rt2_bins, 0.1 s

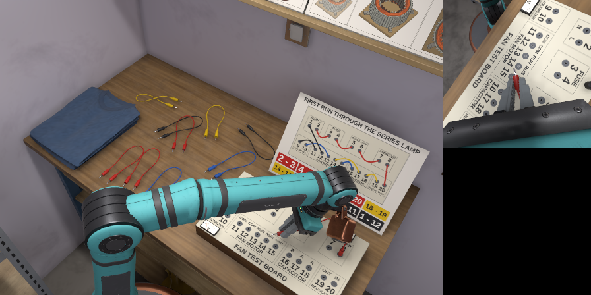R 261 -479 110, -12 49 -86, 97 23 0, 10. Camera -350 -359 1153, 66 6 -75, 9 -100 -1

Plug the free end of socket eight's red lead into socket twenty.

0 124 125 135 116 125 133 255
